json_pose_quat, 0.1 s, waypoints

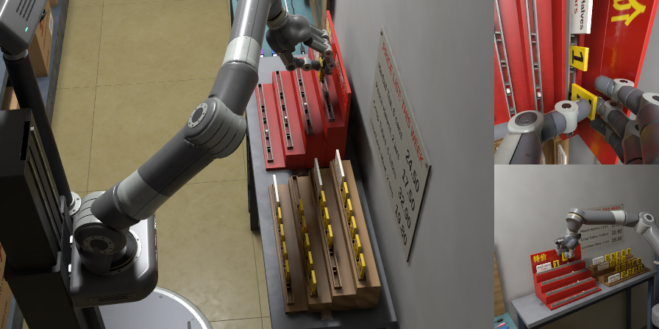R 612 352 228, 52 -3 -85, 85 -4 52, 0, tips 0 6 166, 30 31 178, 0 27 181, -30 31 178. Camera 291 -1091 1448, 7 68 -73, 99 -12 -2
{"arm": {"position": [0.612, 0.352, 0.228], "rotation": [0.198, 0.696, 0.664, 0.186], "gripper": 0.000, "thumb": [0.000, 0.006, 0.166], "index": [0.030, 0.031, 0.178], "middle": [0.000, 0.027, 0.181], "ring": [-0.030, 0.031, 0.178]}}

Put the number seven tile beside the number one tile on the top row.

{"arm": {"position": [0.619, 0.357, 0.218], "rotation": [0.192, 0.695, 0.667, 0.185], "thumb": [0.000, 0.007, 0.165], "middle": [0.000, 0.023, 0.180]}}
